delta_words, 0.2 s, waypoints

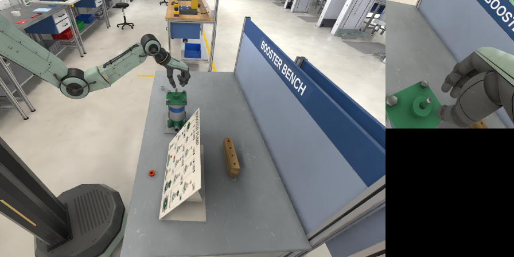R -54 513 891, 5 100 2, 86 -5 50, 25, tips 20 34 149, 31 78 150, 8 79 150, -13 48 80. Base. Camera 808, 3 68 73, 100 -4 0

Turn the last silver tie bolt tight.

R left 8 down 2 away 7 ccw 9t500499500i500500500m500500500r500500500 B500500500
